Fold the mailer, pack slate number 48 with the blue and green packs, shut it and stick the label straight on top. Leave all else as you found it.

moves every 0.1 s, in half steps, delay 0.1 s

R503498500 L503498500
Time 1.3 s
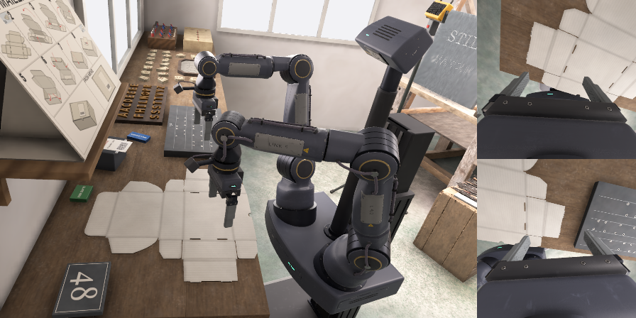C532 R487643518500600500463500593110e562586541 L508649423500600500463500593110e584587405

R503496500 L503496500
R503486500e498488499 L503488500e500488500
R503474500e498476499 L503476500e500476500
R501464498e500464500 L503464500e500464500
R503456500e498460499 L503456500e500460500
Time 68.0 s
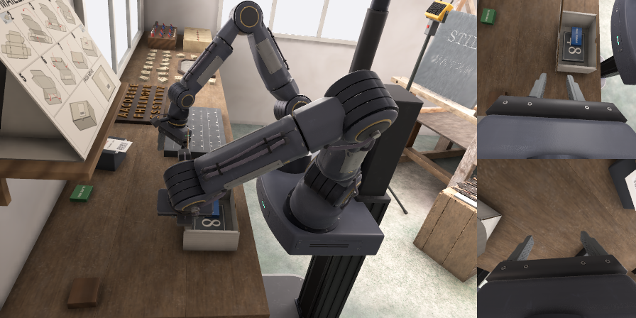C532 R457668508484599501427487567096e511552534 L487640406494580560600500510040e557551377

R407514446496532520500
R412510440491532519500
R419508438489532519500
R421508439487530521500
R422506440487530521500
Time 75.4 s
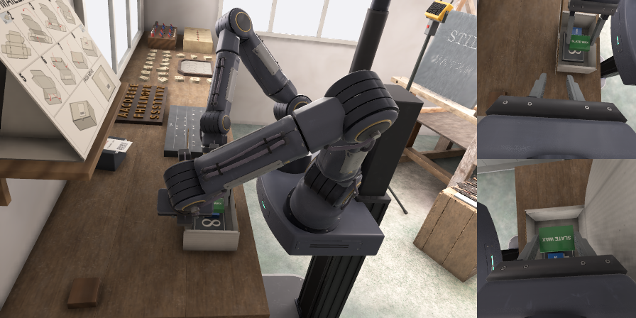C532 R502661442505584446400500490069e506556529 L487640406494580560600500509040e557551377

hold
R500524500
R501568496
R501590496
R501582498
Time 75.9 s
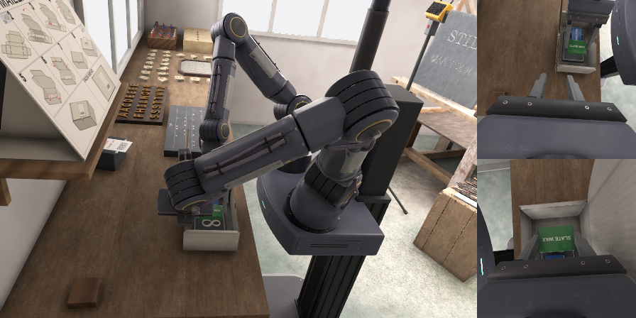C532 R502671442505584446400500490069e503560525 L487640406494580560600500510040e557551377

R502552501500502500515
hold
hold
R503498503
hold
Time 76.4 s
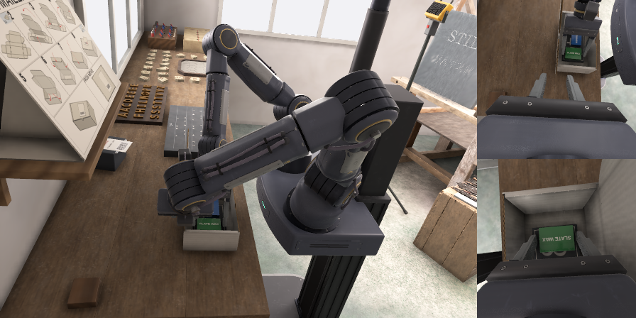C532 R502680441505584446400500491084e497567518 L487640406494580560600500509040e557551377

hold
R505482504
R510452506
R517426520505500497500
R520416538515500489500
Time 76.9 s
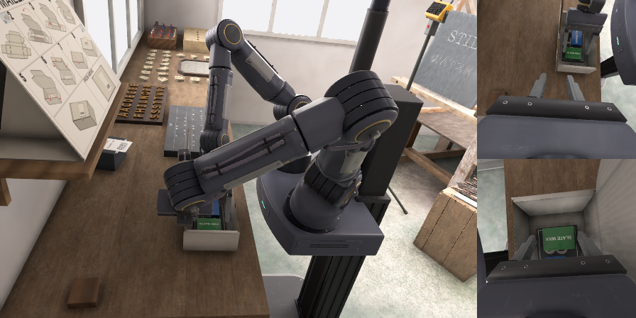C532 R503674442505584446400500491084e500563520 L487640406494580560600500509040e557551377

R521418558523500483460
R521424571526500483460
R518432580524498484460
R516438588520498486500
R508446592515500489469
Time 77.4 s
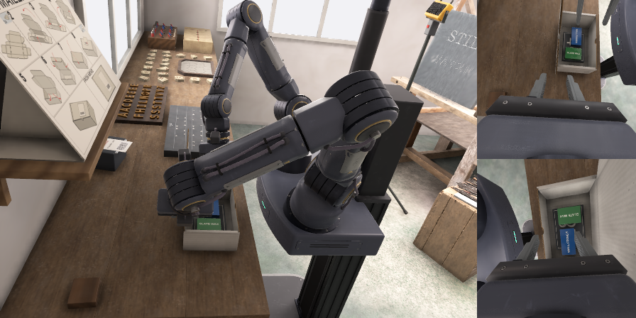C532 R508652461518592465402516493057e516549540 L487640406494580560600500509040e557551377

R497452595509500492500
R482462593501500496500
R467470593496500499500
R454478590490500505500
R443488583485500508500
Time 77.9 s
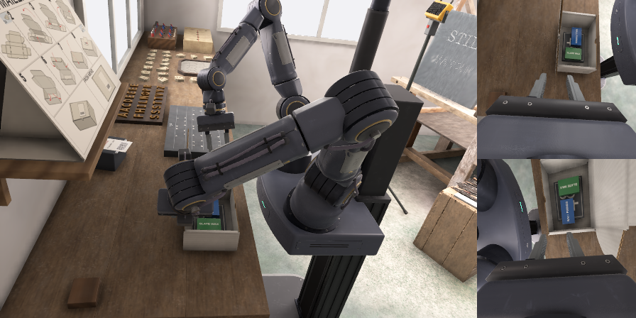C532 R502643486519592465402518493040e532545556 L487640406494580560600500509040e557551377

R434494573480500511500
R423494561475500513500
R420490534473500516500
R423488494470500516500
R443490474477500514500
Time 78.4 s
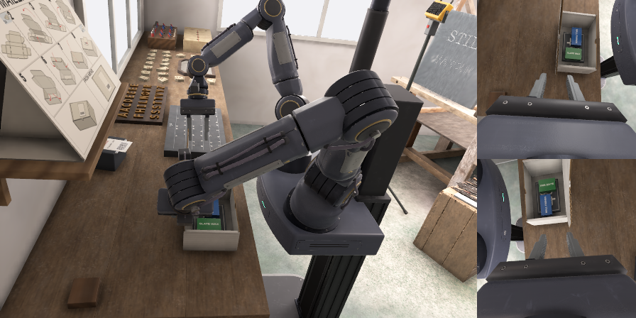C532 R484641498510584447401506491040e534548564 L487640406494580560600500510040e557551377

R473494482488500508500
hold
R503498500
hold
R502500501
hold
R503502500
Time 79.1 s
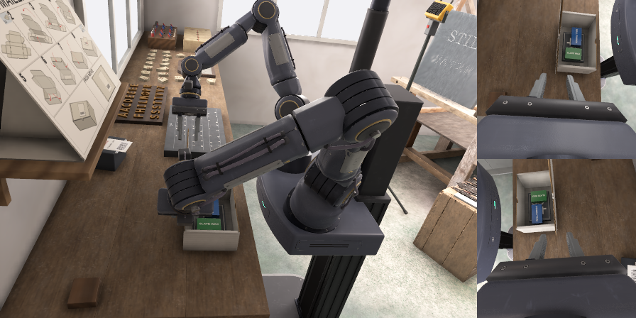C532 R478640494506580440400500490040e530551566 L487640406494580560600500509040e557551377

hold
hold
R503498500
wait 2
R500498500 L499498502
R499498502 B498500500
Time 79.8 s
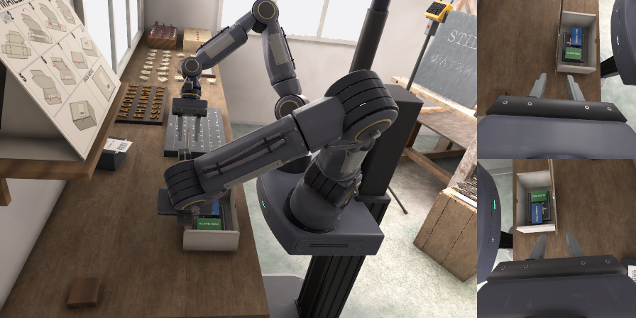C532 R478640494506580440400500490040e530551566 L487640406494580560600500510040e556551377

R495500503 L496500502 B497501500
R495500503 L495498503 B496501500
R492498501 L490498502 B495502500
R487498502 L487500502 B493502500
R486498504 L487500502 B492502499
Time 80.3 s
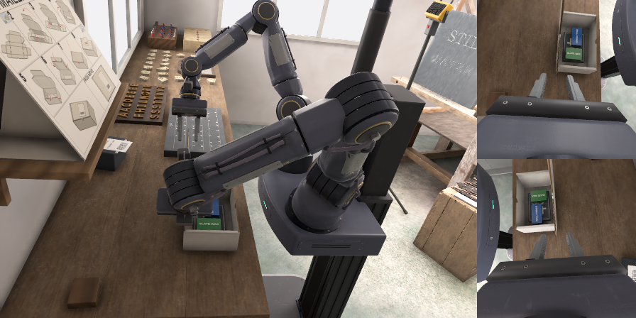C532 R478640494506580440400500490040e531552566 L487640406494580560600500509040e557552376

R485498502 L485498502 B492502499
R482500503 L483498504 B491503500
R478500504 L480500504 B489503500
R480498504 L479498503 B489503500
R478498504 L478498504 B488503500
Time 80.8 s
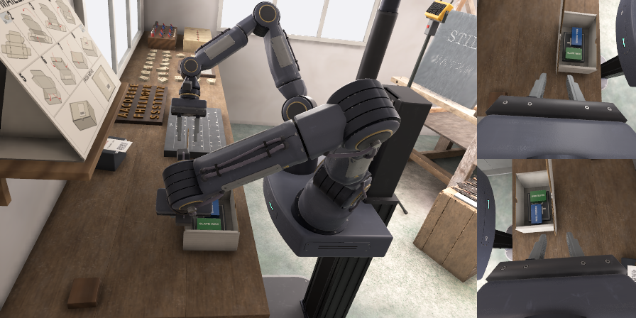C532 R478640494506580440400500490040e532554566 L487640406495580560600500509040e558554375

R473500503 L475500505 B487504500
R473500503 L472498505 B486504499
R472498505 L472498505 B486504499
R468498507 L471498506 B485504499
R469498505 L471498506 B484504500
